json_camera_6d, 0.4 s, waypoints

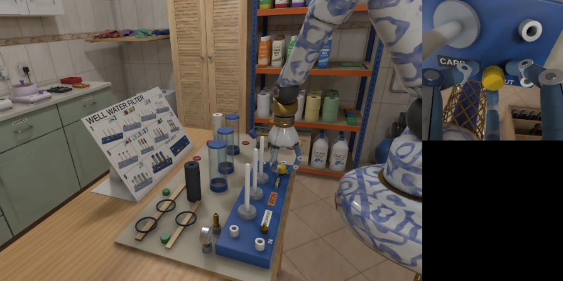R 222 87 846, 6 91 41, 66 -34 66, 40, tips 0 -28 146, 24 14 146, -24 14 146. Base. Camera 1308, -4 -91 -41
{"arm": {"position": [0.222, 0.087, 0.846], "rotation": [-0.745, -0.239, 0.622, 0.664, -0.343, 0.664], "gripper": 0.040, "thumb": [0.000, -0.028, 0.146], "index": [0.024, 0.014, 0.146], "middle": [-0.024, 0.014, 0.146]}, "base": [0.000, 0.000, 0.000]}

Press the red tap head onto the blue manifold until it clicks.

{"arm": {"position": [0.219, 0.033, 0.821], "rotation": [-0.745, -0.238, 0.622, 0.664, -0.343, 0.664], "gripper": 0.040, "thumb": [0.000, -0.028, 0.146], "index": [0.024, 0.014, 0.146], "middle": [-0.025, 0.014, 0.147]}, "base": [0.000, 0.000, 0.000]}
